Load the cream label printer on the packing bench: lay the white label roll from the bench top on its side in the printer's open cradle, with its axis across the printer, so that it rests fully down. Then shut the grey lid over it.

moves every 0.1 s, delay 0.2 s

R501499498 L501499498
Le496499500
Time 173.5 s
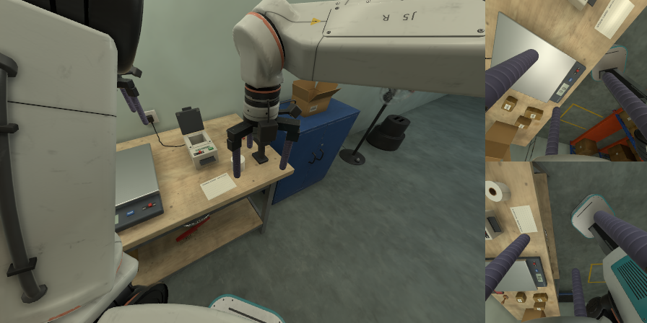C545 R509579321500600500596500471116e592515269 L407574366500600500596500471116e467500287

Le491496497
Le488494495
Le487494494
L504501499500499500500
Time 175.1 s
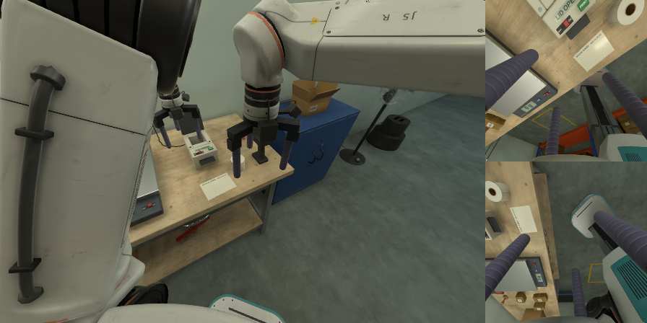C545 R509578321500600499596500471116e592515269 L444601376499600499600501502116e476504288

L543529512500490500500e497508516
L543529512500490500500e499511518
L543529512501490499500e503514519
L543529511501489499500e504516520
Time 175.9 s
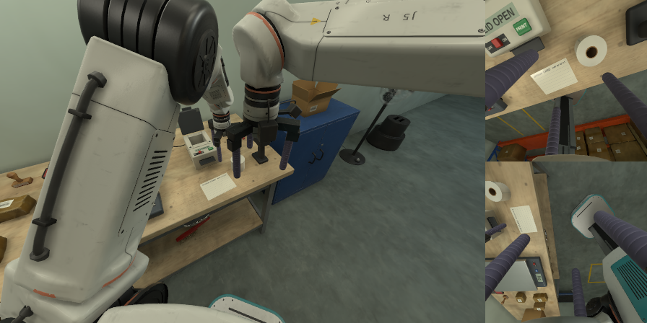C545 R509579321500600500596500471116e592515269 L482627387499600500594501533116e477512301

L534523509500492499500e507523519
L524516506500494499500e503518515
L515509503501497500500e501512510
L506503501501499500500
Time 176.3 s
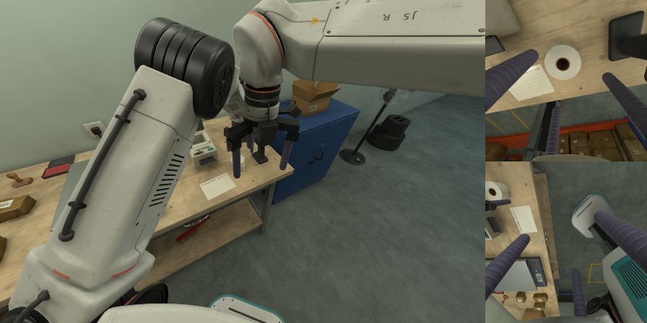C545 R509578321500600500596500471116e592515269 L496637392500600499590501544116e481522309

L502500499
hold
hold
hold
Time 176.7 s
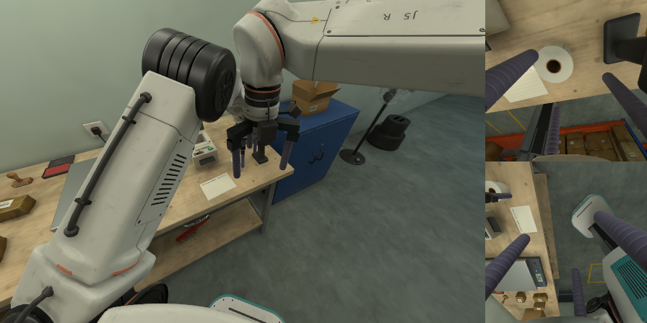C545 R509578320500600500596500471116e592515269 L500640393500600500588500547116e481524311

hold
hold
L499497498
hold
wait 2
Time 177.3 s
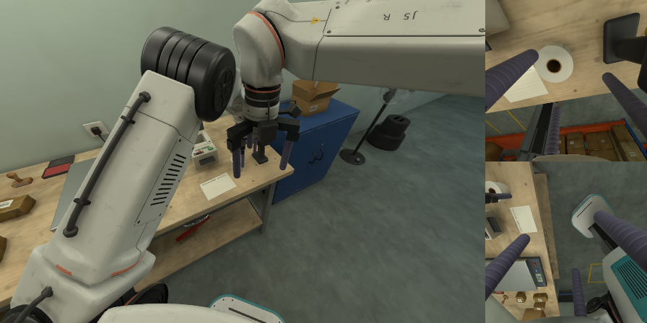C545 R509578321500600500596500471116e592515269 L500640393500600500588500547116e481524310

L499504499
L499510498500500500497e495506508
L499520497e488509514
L498527498500500500488e485513518
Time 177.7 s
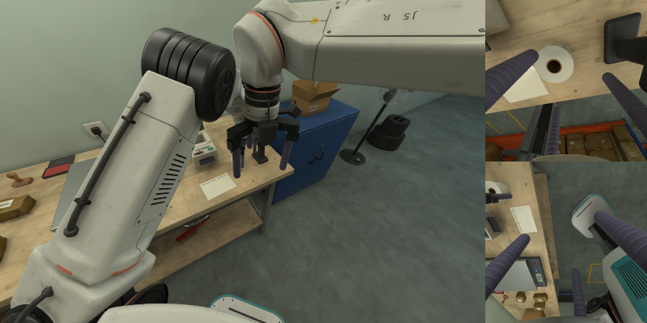C545 R509578321500600500596500471116e592515269 L500641393500600500588500547116e481524311

L498530498e486516519
L500528499501500500496e490516516
L500521498e495514512
L500512498e496510509
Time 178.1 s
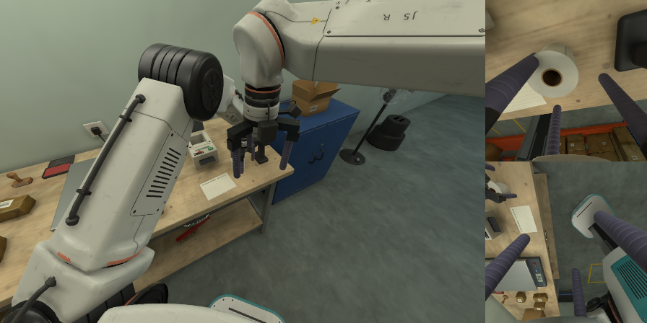C545 R509578321500600500596500471116e592515269 L500653392500600499588501547101e475528317

R500499498 L501504498e498507506
Le500505503
hold
L499499499500500500474
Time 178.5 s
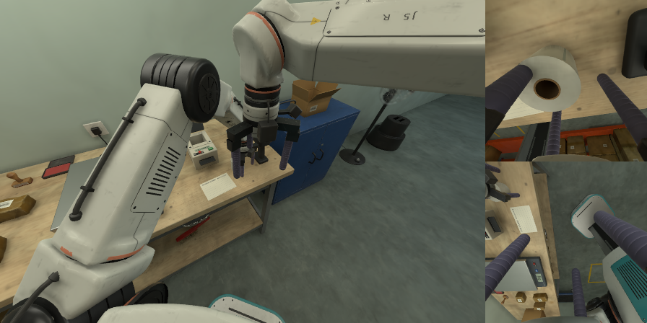C545 R509578320500600500596500471116e592515269 L500659392499600500588500547100e473531320

hold
L500499499
hold
hold
hold
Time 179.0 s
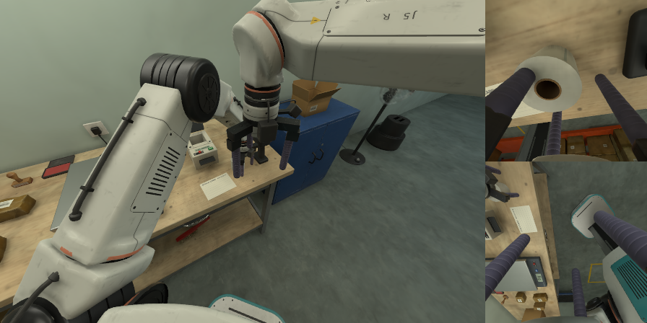C545 R509578321500600500596500471116e592515269 L500658392500600500588500547083e473531320

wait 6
L499494501500499499500
L498488503500499498500
L495478507500497495500
L492470510500495491500
L491467512500493487500
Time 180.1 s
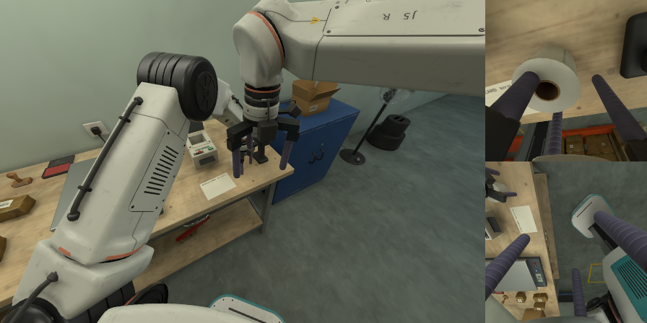C545 R508578320500600499596500471116e592515269 L499656393501600500588499548083e471530320

L491469511500492484500
L491472511500492483500
L491474510499492484500
L491476509499492484500
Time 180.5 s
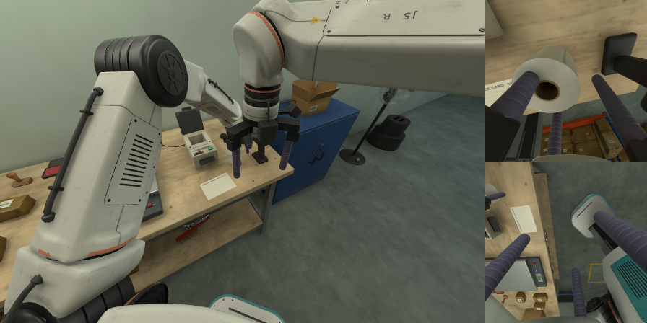C545 R508578320500600500596500471116e592515269 L496644398519598501581484556083e456525320

L491477509500492484500
L490479509500491483500
L489478509500491483500
L487479509500492484500
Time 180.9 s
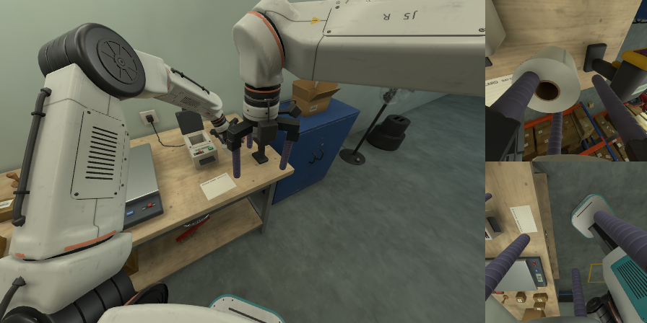C545 R509578320500600500596500471116e592515269 L492634403543590503567466566083e437524321

L486481509499492484500
L485482509499491484500
L484482509500491484500
L482482508500492483500
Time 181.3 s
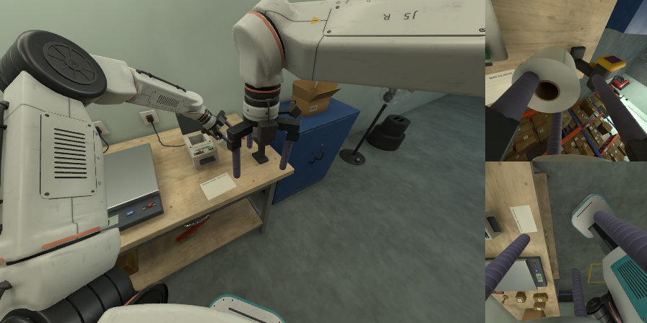C545 R509578321500600500596500471116e593515269 L486625408563577510548452574083e419527319

L480484509500492483500
L477486510500492484500
L475486510500491484500
L473488511500491483500
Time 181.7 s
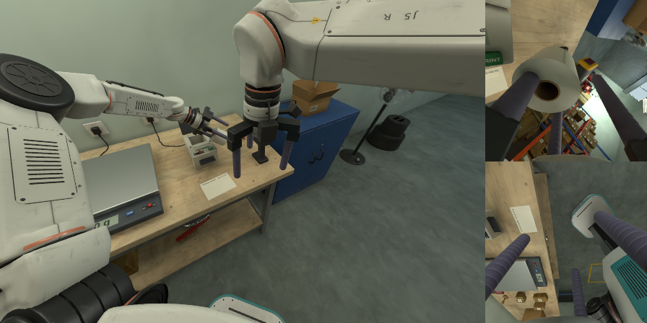C545 R509578321500600500596500471116e593515269 L478619412579559518524443579083e401535316

L471490511500492483500
L469493512500492484500
L467495513499491484500
L466498514499491483500
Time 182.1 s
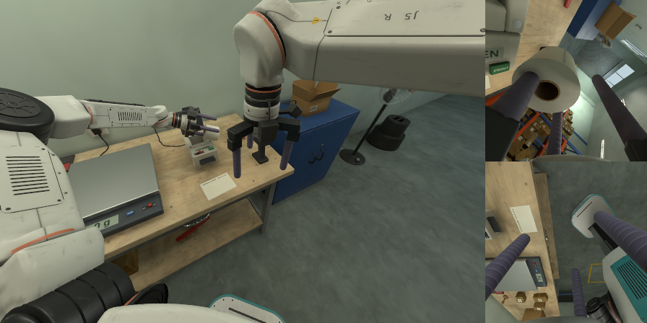C545 R509578321500600500596500471116e593515269 L466614418588538529499441581083e387547313

L466500514500492484500
L470502513500492486500
L476502511500493488500
L485501507500495491500
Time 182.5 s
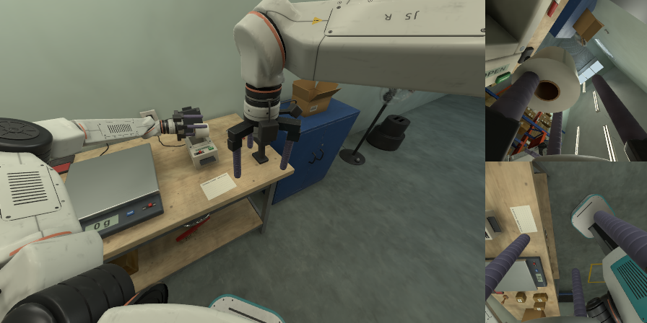C545 R509578321500600500596500471116e593515269 L451614424590517540475445580083e379560311

L491500503501497494500
L497499500
hold
hold
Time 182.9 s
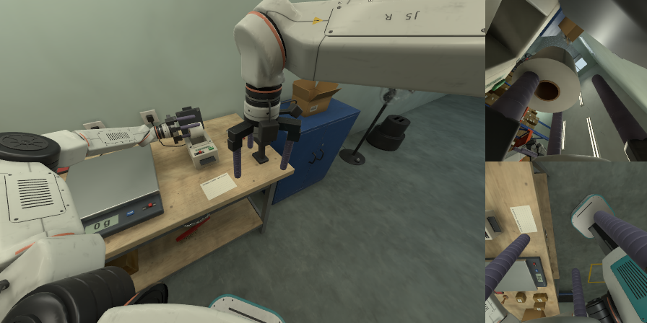C545 R509578320500600500596500471116e593515269 L443615429588504547461450577083e377568311

hold
hold
L502498498
L503497498
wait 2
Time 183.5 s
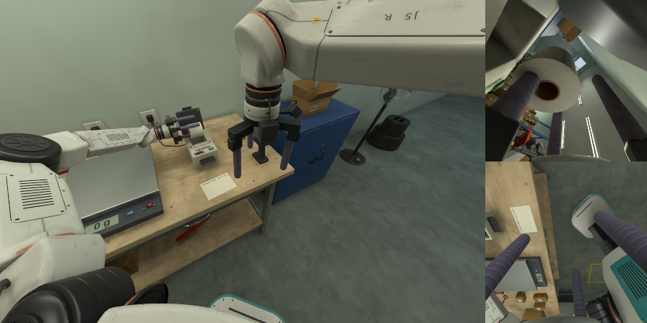C545 R509578321500600499596500471116e593515269 L443616429588504547461450577083e377568311

hold
L500503498
L500509498
L501514498
L501517498
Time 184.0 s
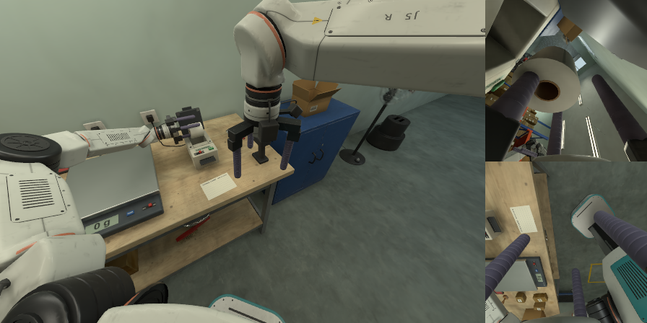C545 R509578321500600500596500471116e593515269 L443616429588504547461450577083e378568311

L501517498
L500513498
L501509498
L501505498
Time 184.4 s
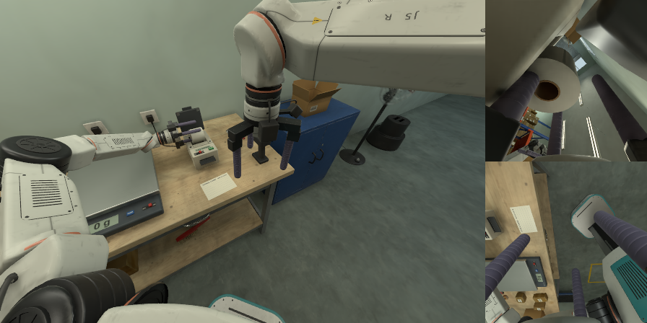C545 R509578321500600500596500471116e593515269 L443624429588503547461450577083e379572313

hold
L501499499500500500510
L501498499500500500507
hold
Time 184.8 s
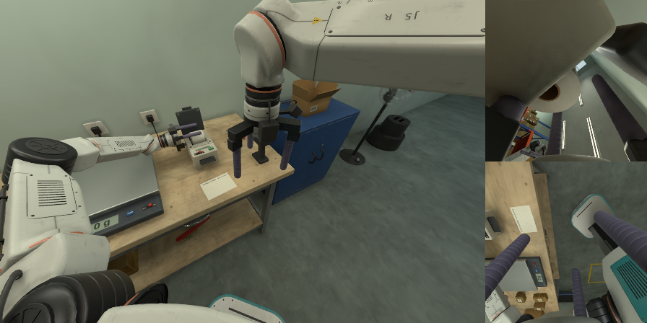C545 R509578320500600500596500471116e593515269 L443627429588503547461450577083e380573314

hold
hold
hold
hold
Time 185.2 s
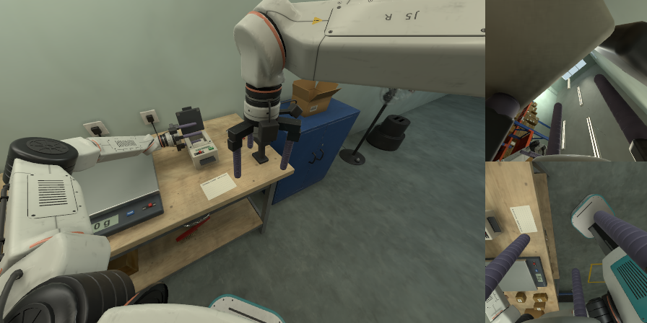C545 R509578321500600500596500471116e593515269 L443627429588503547461450577090e380573314

hold
L500499498
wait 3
L501493497499499501500
L501486497499499502503
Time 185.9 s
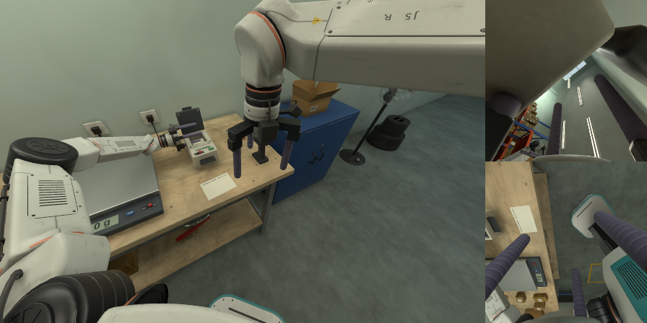C545 R509578321500600500596500471116e593515269 L443627429588503547461450577090e380573314

L501474497498498504500
L501465498496497506510e488484486
L499458502495497508500e487487483
L497457506495497509508e492487487
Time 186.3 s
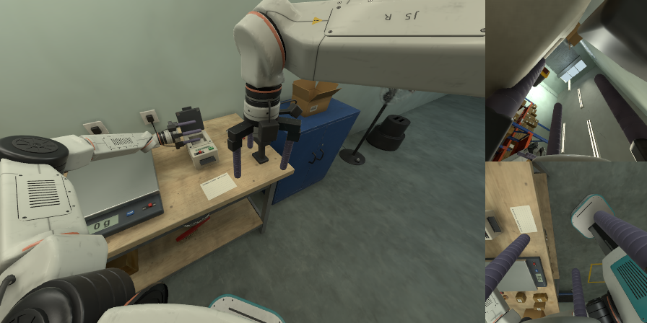C545 R509578320500600499596500471116e593515269 L443624428587506548461450577091e378569311

L497455509494496509500e498483493
L497455509494496510500e502480496
L495456512494495510507e509475502
L491460517494495510500
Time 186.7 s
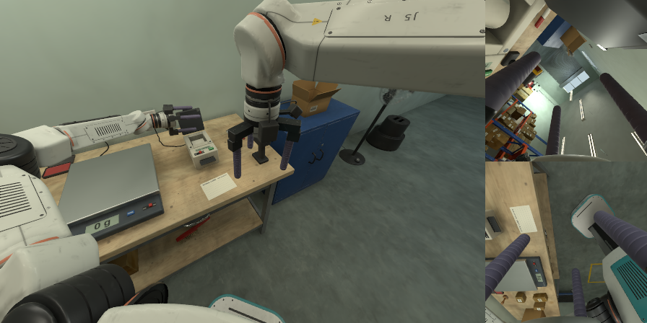C545 R509579321500600500596500471116e593515269 L442604431583522552462452579108e373563305

L487473524496497507500
L483493530498498504500e532490531
L484513529e530504532
L490524521e521515525
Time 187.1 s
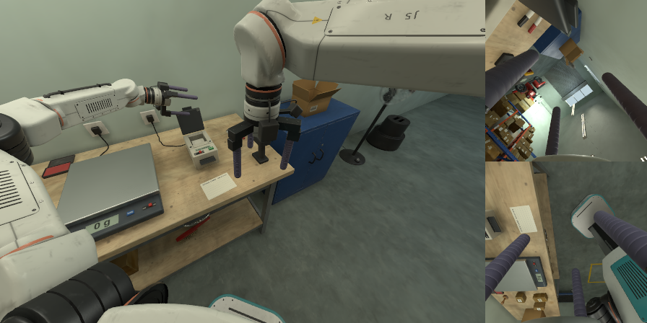C545 R509578321500600500596500471116e593515269 L438588440576536555464454581115e379551308

L496530506
L504529491
L510519479
L515505470
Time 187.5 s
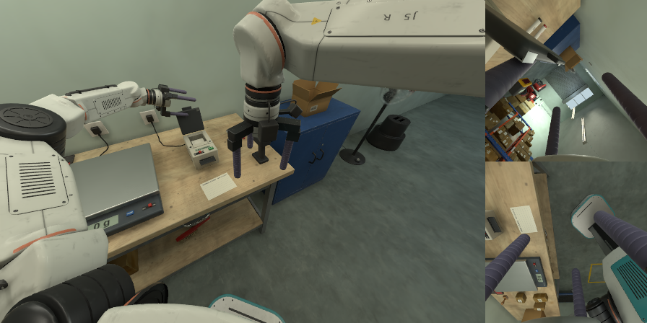C545 R509579320500600499596500471116e593515268 L433597448575538554464454581115e387555316

L519496464e477496476
L522497458e473504472
L523501456e473510471
L524507455e476512473
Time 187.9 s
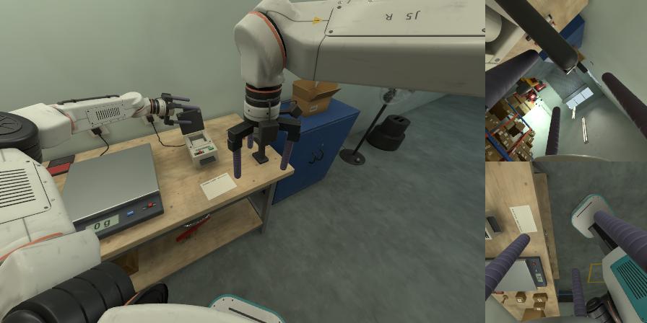C545 R509578320500600500596500471116e593515269 L439602438574538555464453580115e378554307

L523515457e481514478
L521524460e485517483
L517528468e490518490
L512526478
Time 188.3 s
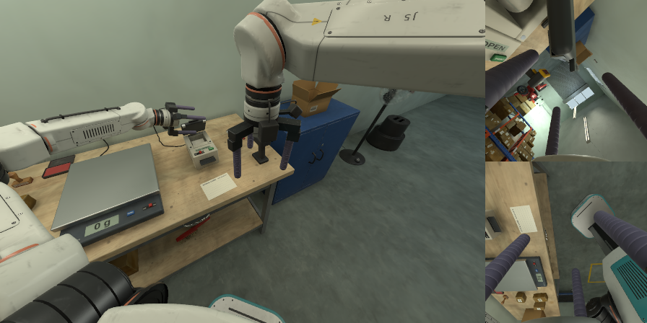C545 R509579321500600499596500471116e593515269 L449606419574538556463453580115e367559294

L508522485
L505517489
L503513492
L502510494
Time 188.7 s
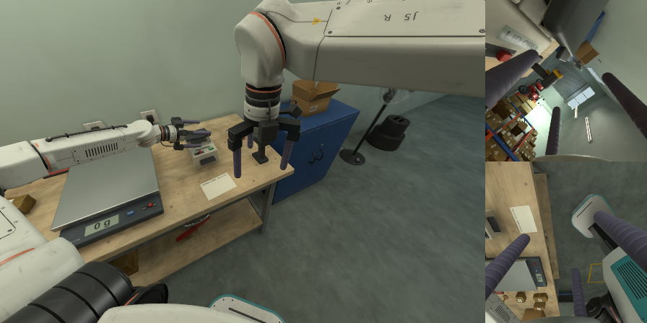C545 R509578321500600499596500471116e593515269 L454616410574538555463453581115e363566290

L501507496
L501506497
L500506498
L500507498
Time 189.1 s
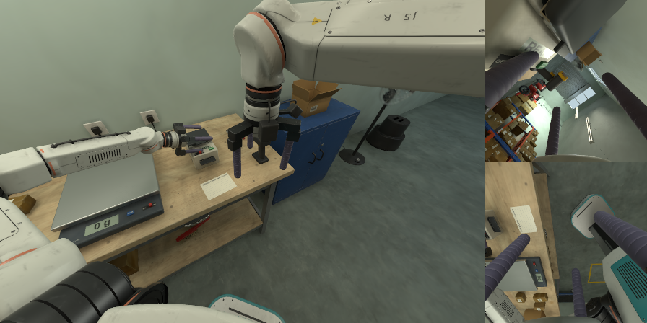C545 R509578321500600500596500471116e593515269 L455623408575537555464454581115e362568290

L500507498
hold
L501504498
hold
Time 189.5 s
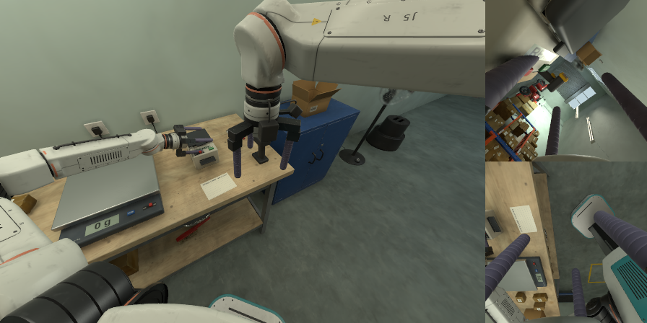C545 R509579321500600500596500471116e593515270 L455624408574537556464452580114e362570291

hold
L501499498
L500494498
L499483498e498498496
L498472496e497499494
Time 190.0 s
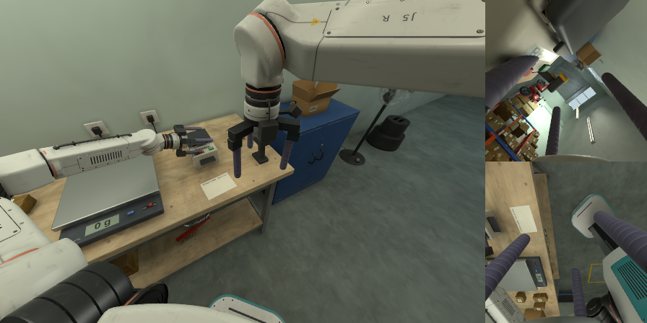C545 R509579321500600500596500471116e593515270 L455624408574537556464452580114e362569291

L495468493e495501490
L492468492e493508487
L490469492e492520487
L489472491500501500500e492533487
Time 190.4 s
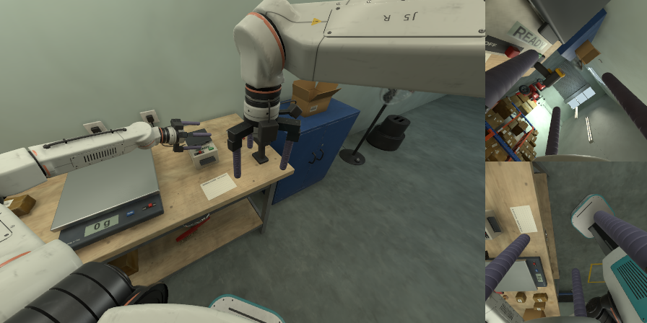C545 R509579321500600499596500471116e593515269 L454615407574538555464454581115e361569287

L488475491e494535491
L491482493e498524494
L495488494e499509497
Le499500498
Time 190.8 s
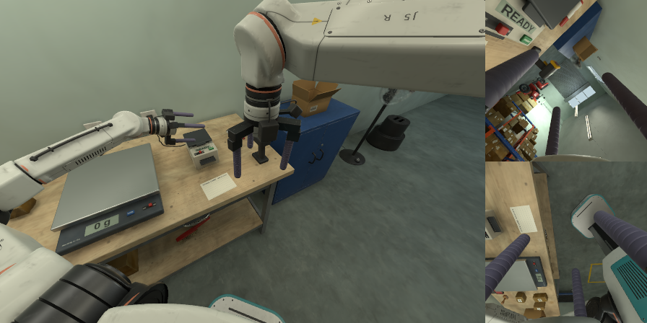C545 R509578321500600500596500471116e593515269 L450605405575538555464453581115e357582282

hold
hold
L500498498
hold
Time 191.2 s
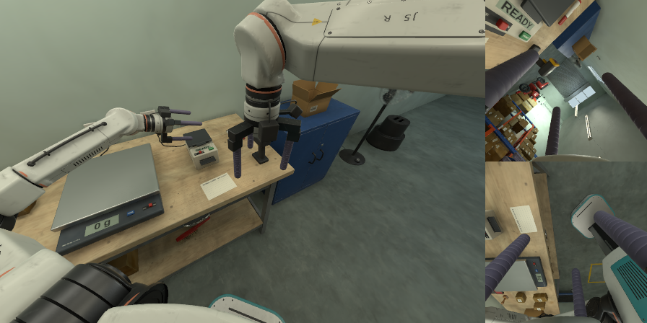C545 R509579321500600500596500471116e593515269 L447601404575538554464454581115e357585280

hold
hold
hold
hold
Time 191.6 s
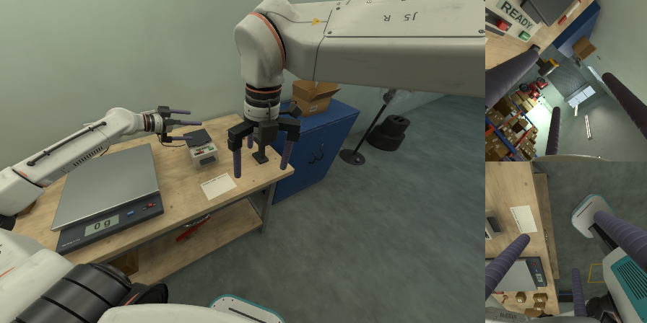C545 R509579321500600499596500471116e593515269 L447601404575538554464454581115e357585280

hold
hold
hold
hold
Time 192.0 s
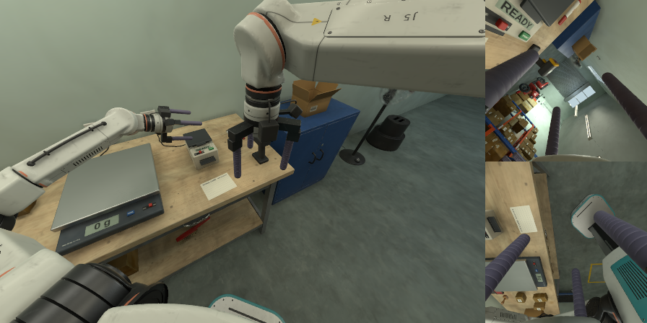C545 R509579321500600500596500471116e593515269 L447601404575538554464454581115e357585280

hold
hold
hold
hold
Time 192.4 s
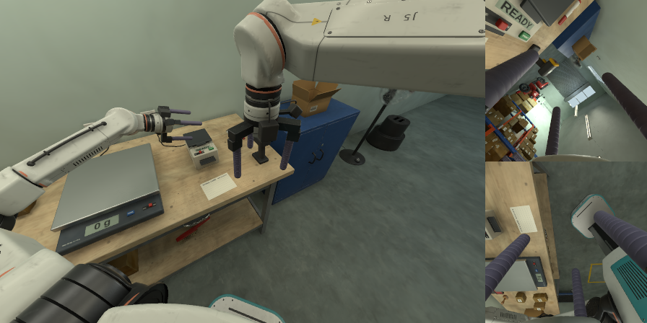C545 R509579321500600500596500471116e593515269 L447601404575538554464454581115e357585280

done
